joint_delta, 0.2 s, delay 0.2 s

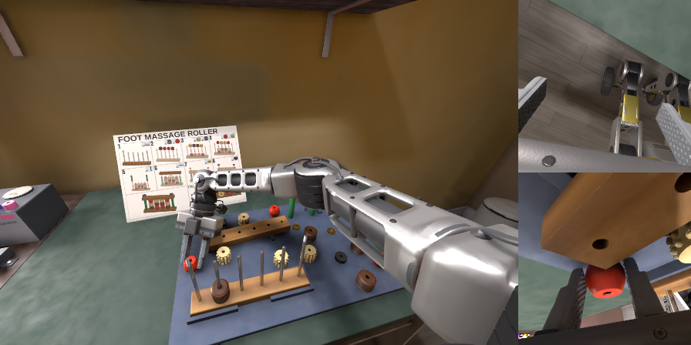R joints 78 17 -97 57 -57 81 -102, 472 -38 768, -41 42 -81, -71 -71 0, 38. L joints 110 74 -76 129 -64 111 -119, 289 281 1016, 0 0 -100, 0 -100 0, 110. Torso joints 319. Base. Camera 119 -43 1217, 76 -41 -51, -48 -88 0

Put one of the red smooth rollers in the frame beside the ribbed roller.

R538545512584507511550495 L500500500500500500500500 B500500500
